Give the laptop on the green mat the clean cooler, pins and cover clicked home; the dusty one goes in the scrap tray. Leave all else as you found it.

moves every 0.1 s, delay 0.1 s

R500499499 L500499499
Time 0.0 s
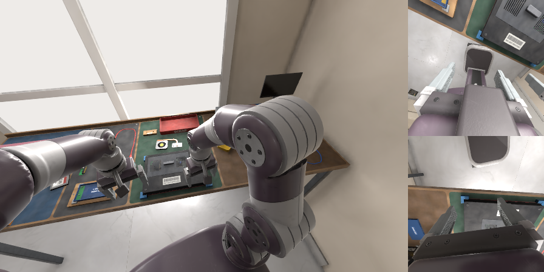C545 R499640331500600500410500457094e525535287 L440624310500600499590500543094e445533250

B502503497
B506509487
R499500500 L499500500 B512518474
B519528462
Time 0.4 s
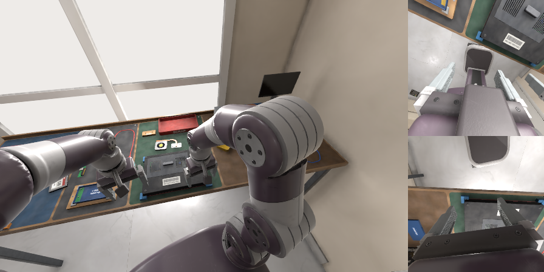C545 R498640331500600500410500457094e524535288 L440624310500600500590500543094e444533250

B526536451
B531543441
B535548433
B539552426
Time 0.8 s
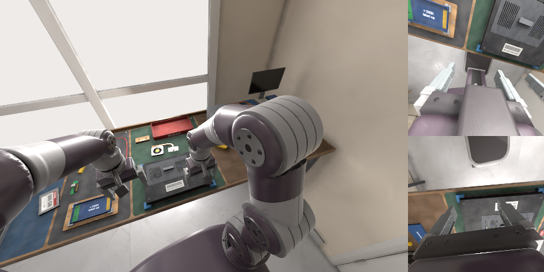C545 R499640331500600500410500457094e527535288 L440624310500600500590500543094e448533249

B541554422
B542555422
B541554423
B539552427
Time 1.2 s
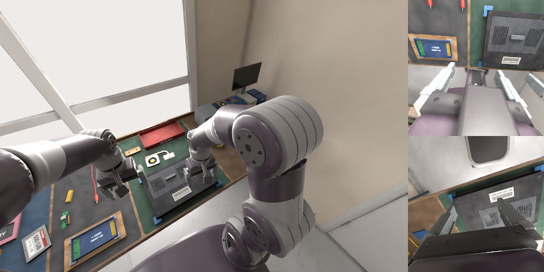C545 R499640331500600500410500457094e526535288 L440624310501600499590500543094e446533250

B536548432
B531543439
B526536448
B520529460
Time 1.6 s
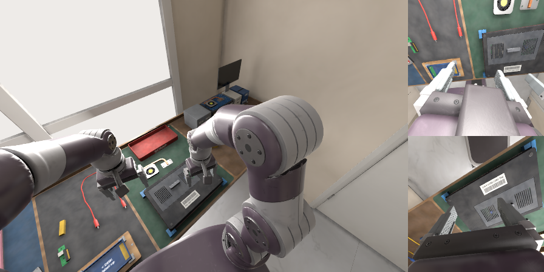C545 R499640331500600500410500457094e526535287 L440625310501600499590500543094e446533250

B514520473
B507511486
hold
hold
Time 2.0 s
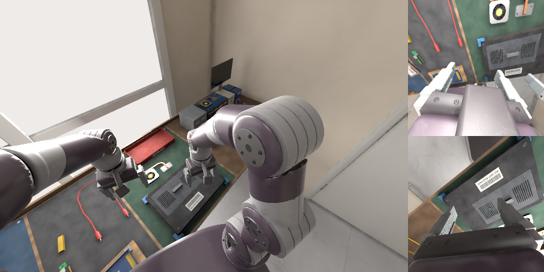C545 R499640331500600500410500457094e526535287 L441624310501600499590500543094e446533250

hold
hold
hold
hold
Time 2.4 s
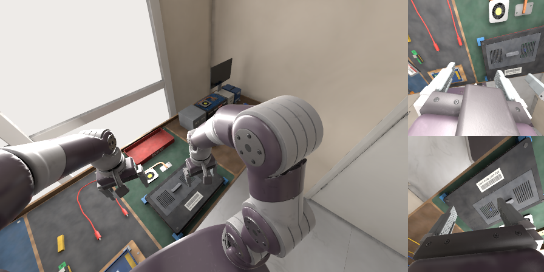C545 R499640331500600500410500457094e525535287 L440624310500600499590500543094e446533250

hold
R499500499500498500500 L503501499500502500500
R494502500500486500500 L514511496500513500500
R488505500500474500500 L526523494500525500497
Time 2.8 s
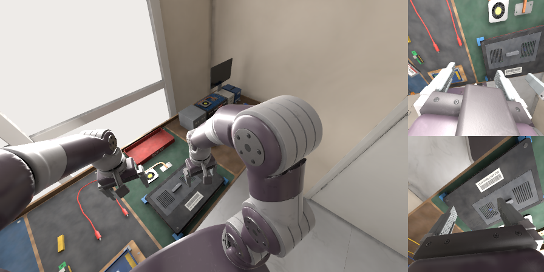C545 R498641331500600500413500450094e525535288 L442626310500600499593500537094e446533251

R485507500500467500500 L533529492501531500500
R484507500500466500500 L534530492501532500481
R484506500500466501500 L534529491500532500500
R484506500500466501493 L534529492500532500466
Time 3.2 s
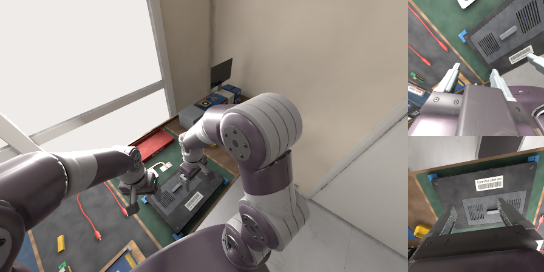C545 R491644331500600500446500416094e520537292 L456639306499600500600501493072e449535255

R484507500500466501500 L535529492500532499500
R484507499500466500491 L535529491500532499460
R484506500500466500500 L534529491501532499462
R484506500500466501487 L532527492501530499500
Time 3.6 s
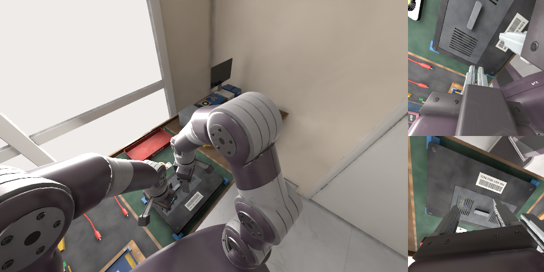C545 R484647331501600499493500400078e516538295 L470651303499600500586501449000e456539263

R484507500500466501500 L521518494500520499500
R484507500500467501486
R483506499501467500500
R484506499501466500485
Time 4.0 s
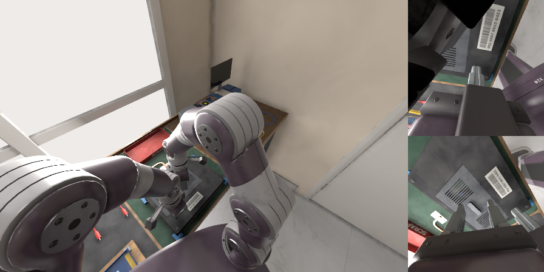C545 R478650331500600500541499409051e510541298 L475656302500600500576500435000e460541266

R484506500500466500500
R485506500500468501500
R490504500500480501500
R497501499
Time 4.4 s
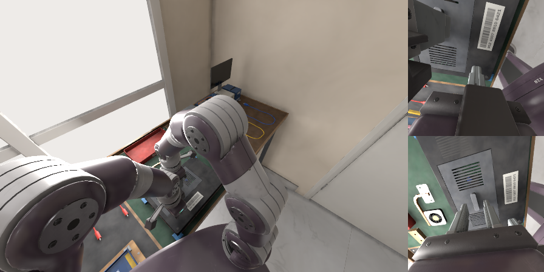C545 R472653331500600500575500434036e506543300 L475656302500600500576500435000e460541266

hold
hold
R500499499500500500500
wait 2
L501499499
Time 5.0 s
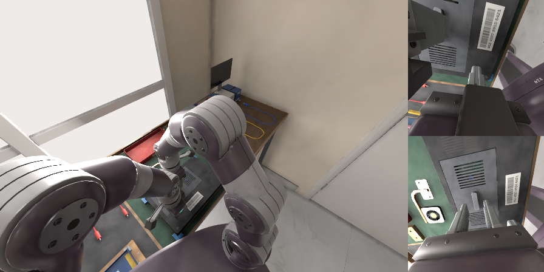C545 R472653331500600499575500434036e506543300 L475656302500600500576500435000e460541266

hold
hold
hold
R500511499 L499508500
R500521499 L498516500
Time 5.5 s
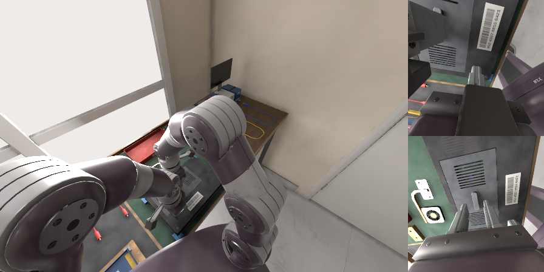C545 R472653331500600500575500434036e505544301 L475656302500600500576500435000e460541267

R500522500 L498517499
R500516500 L499511499
R501508499 L500508499
L500507499
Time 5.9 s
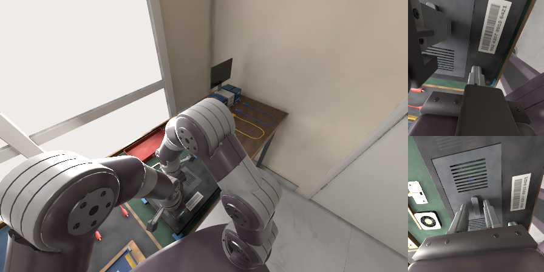C545 R472661331500600499575499434036e502547304 L475662302500600500576500435000e462544270

L500507499
hold
R500500500500500500464
hold
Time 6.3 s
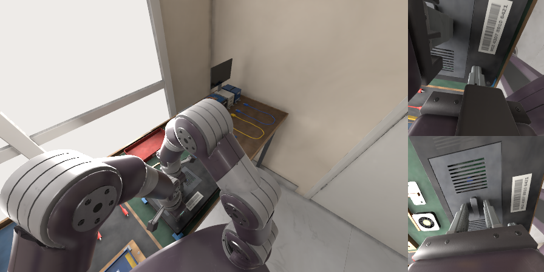C545 R472662332500600500575500434036e502547304 L474662302500600500576500435000e461544271

hold
hold
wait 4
R500489499
R502480502 L500505499
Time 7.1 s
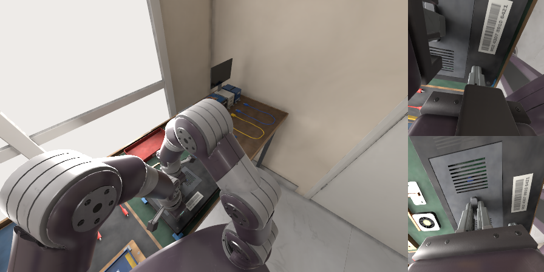C545 R472662332500600500575500434013e502547304 L475662302500600500576500435000e462544271

R509477514 L500497499
R517484528 L500488502501500500510
R526490537 L502481517501500500507
R533496537 L503481533500500500515
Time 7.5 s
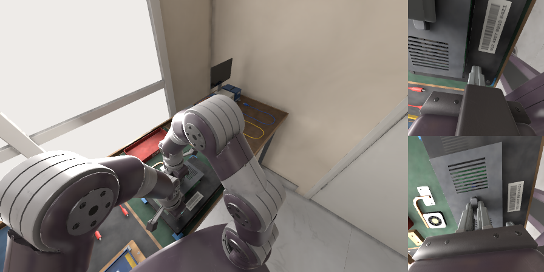C545 R477654339500600499575500434013e508544305 L475659303500600500576500435010e460542269

R539499534 L503488543
R544500530 L503495546500500500520
R546500528 L504499546
R546500527 L503499543
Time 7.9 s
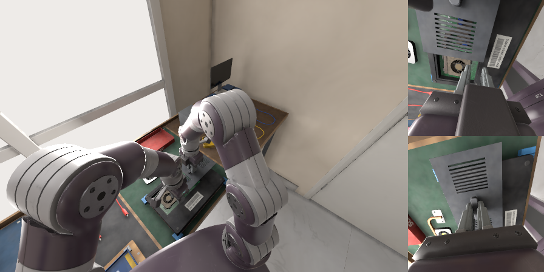C545 R493653353499600499575500434013e516545311 L476655321500600499576499435026e461547278

R546500527 L502499527
R546500527
R546500526
R546500526
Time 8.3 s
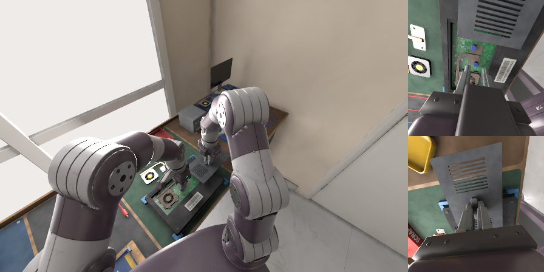C545 R512654364499600499575500434013e524547317 L477655330500600499576500435026e461549282

R546500527
R546500527
R546500527
R545501526
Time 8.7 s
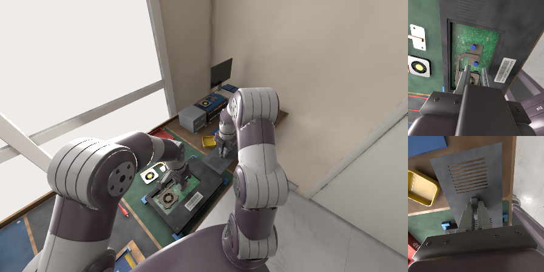C545 R531654376499600499575500434013e533551324 L476655330500600500576500435026e461549282

R539510523
R531521518
R518530510
R506532503
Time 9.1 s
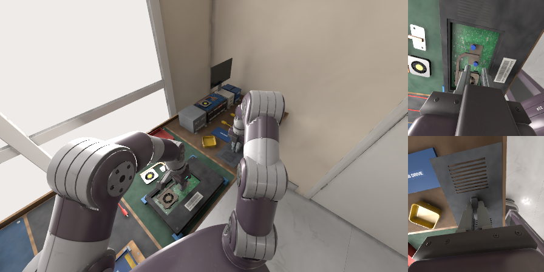C545 R546660384499600499575500434013e539558332 L476655330500600500576500435026e461549282

R500524500
R499514499
hold
hold
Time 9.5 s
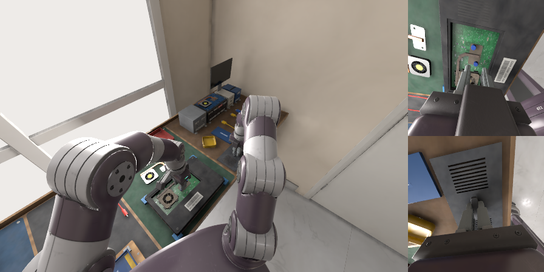C545 R547669385500600500575500434013e540562335 L476655330500600500576500435026e461549282

hold
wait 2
R500500499500500500515
hold
hold
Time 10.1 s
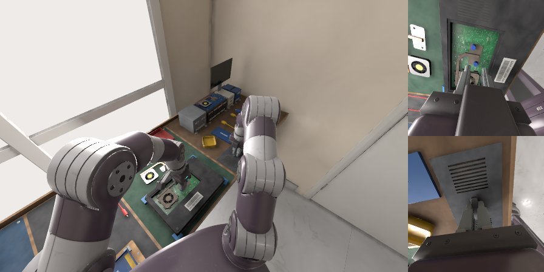C545 R547669385500600500575500434028e540562335 L476655330500600500576500435026e461549282

hold
R499489499 L500507500
R499472499 L500521500
R492463491500500500497 L499526499
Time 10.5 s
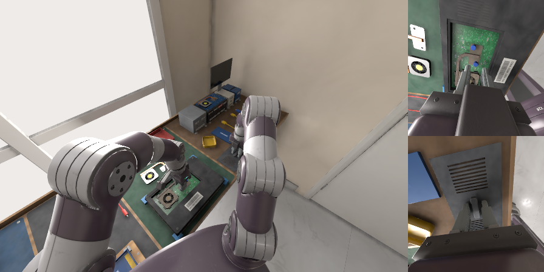C545 R547666385500600499575500434028e539559333 L477657331500600500576500435026e462551284

R480468476 L499522498
R469479464500500500493 L499513498501500500474
R465490459
R464497458500500500493
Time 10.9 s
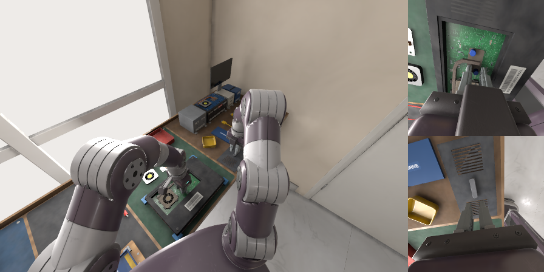C545 R538655375500600500575500434018e533549322 L476665331500600500576500435011e463554287

R463499458
R463499457499500501496
R463500457
R466505461499500500495
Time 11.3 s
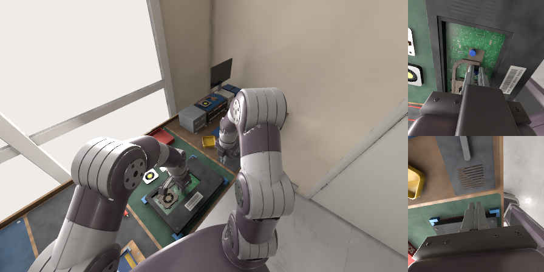C545 R523655358500600501575500434004e527544311 L476665331500600500576500435011e463555287

R471514466
R480518476
R490514489
R497510496
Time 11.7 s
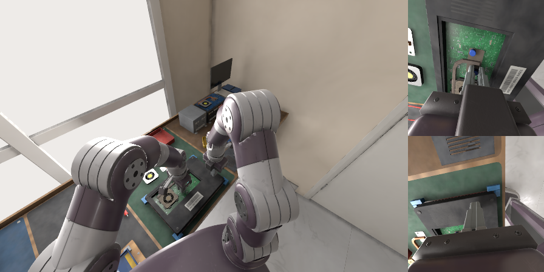C545 R513660346501600500575499434000e522544310 L477665331500600500576500435011e463554287

R499508499
R499507499
hold
hold
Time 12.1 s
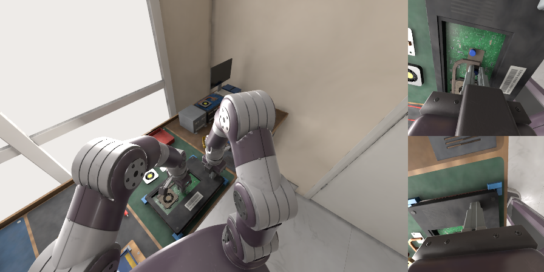C545 R512662347500600500575500434000e522545311 L476665331500600501576501435011e463555288

R499507499500500500500 L500495499
L500490499
L500484499
L496483499
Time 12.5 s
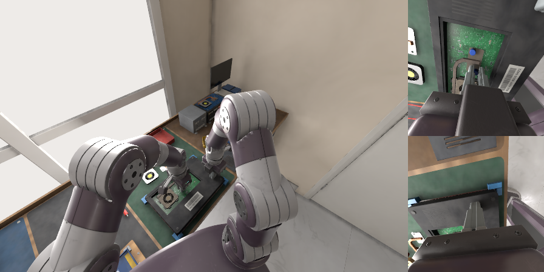C545 R512662347500600500575500434000e522545311 L477662331500600501576501435011e462553286

L479483505
L461482511
L450487514
L446494515
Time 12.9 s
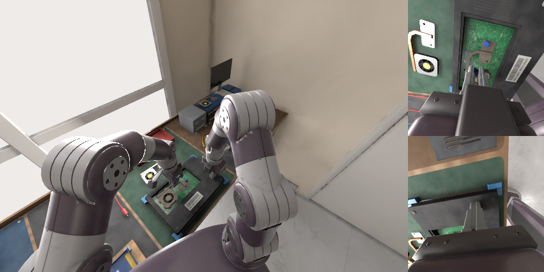C545 R512662347500600500575500434000e522545311 L463655334501600500576500435011e455550285

L445499515
L444500515500500501500
L444500515
L444500515
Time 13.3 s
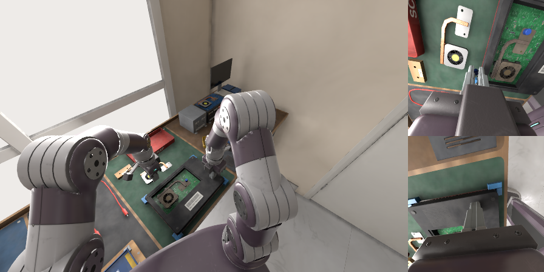C545 R512662347500600500575500434000e522545311 L441655340501600500576499435011e444552288

L445500515
L445500515
L445500515
L444500515
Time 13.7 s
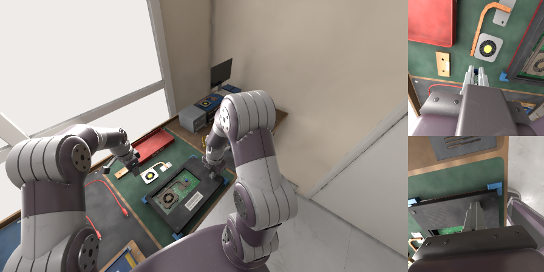C545 R512662347500600500575500434000e522545311 L418655346501600500576499435011e432557292

L445500515
L448500514
L467500508
L487500503
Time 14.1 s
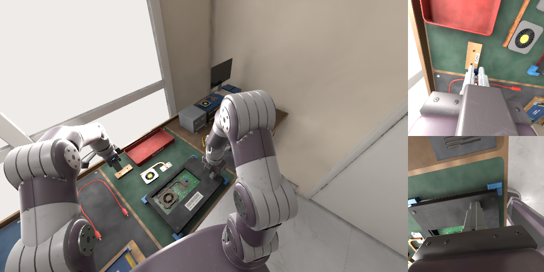C545 R513662346500600500575500434000e523545311 L399655351501600500576499435011e422564295

hold
hold
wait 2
L500500501
hold
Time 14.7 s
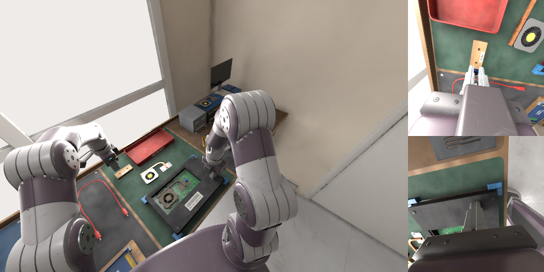C545 R512662347500600500575500434000e522545311 L399655351500600500576500435011e422564295

L500500501
hold
hold
L500515499
L500528499
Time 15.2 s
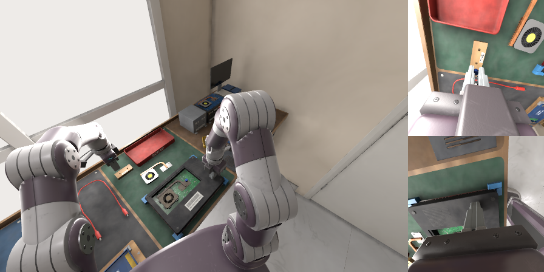C545 R512662347500600500575500434000e522545311 L399655352500600501576500435011e422566296

L500526499
L500515500
L500508499
L500504499
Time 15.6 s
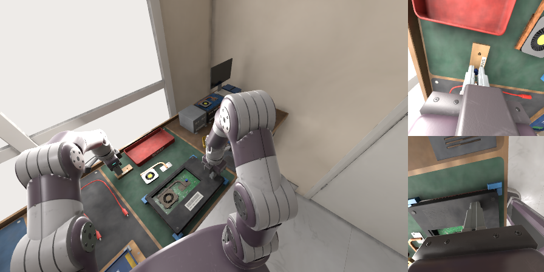C545 R512662347500600500575500434000e522545311 L399665351500600500576500435011e421569298

L500501500
hold
hold
L500500500500500500513
hold
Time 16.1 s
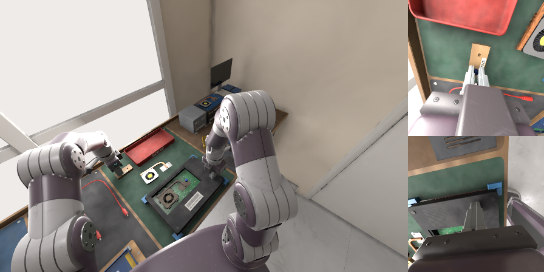C545 R512662347500600500575500434000e522545311 L399666351500600500576500435024e421569298

hold
hold
L500494500
L500482500
L510476498
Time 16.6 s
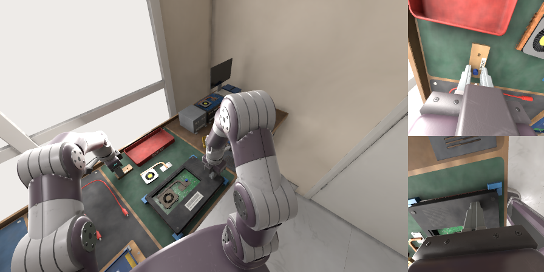C545 R512662347500600500575500434000e522545311 L399664351500600500576500435024e421568297

L529479496
L545486495
L551493494
L552498493
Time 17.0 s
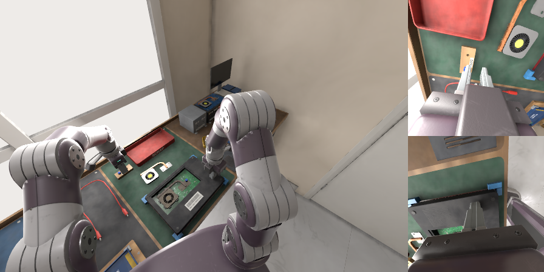C545 R512662347500600500575500434000e522545311 L415656350500600501576501435024e430560294

L553500493
L553500493
L553500494
L553500494
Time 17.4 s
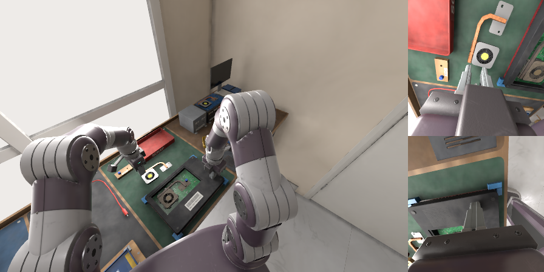C545 R512662347500600500575500434000e522545311 L434656347499600500576501435024e442556292

L553500494
L553500493
L553501493
L553501493
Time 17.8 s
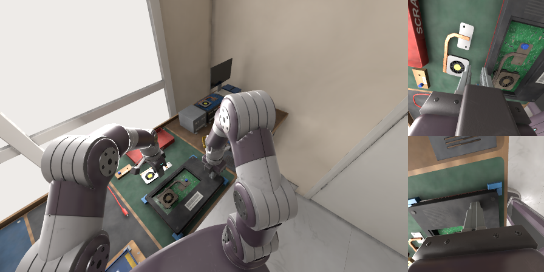C545 R512662347500600500575500434000e522545311 L456656345499600500576501435024e453555291

L552500494
L548507494500500499503
L539519495
L525524497
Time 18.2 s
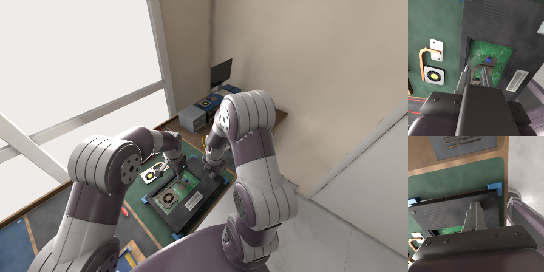C545 R512662347500600500575500434000e522545311 L476658342499600500576501435027e463557291

L511520499
L502512500
L499505500
hold
